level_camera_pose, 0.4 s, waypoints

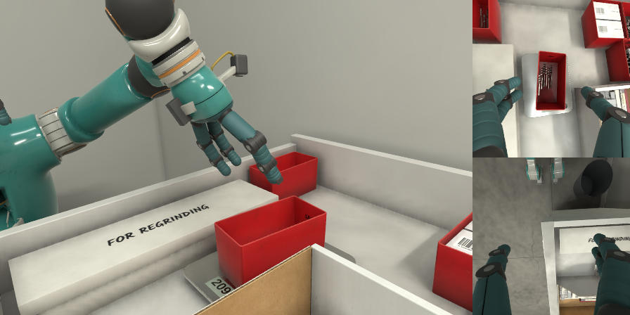R -387 70 409, 0 100 0, 79 0 62, 126, tips 0 -75 146, 12 74 147, -12 74 147. L 7 157 426, 47 88 13, 50 -15 -85, 94, tips 0 57 145, 12 -55 147, -12 -55 147. Camera 334, -2 32 95, 100 5 0
R403518352500600500579500562126t500500500i500500500m500500500 L502539357547588513550485415094t500500500i500500500m500500500

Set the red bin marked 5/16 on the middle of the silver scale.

done
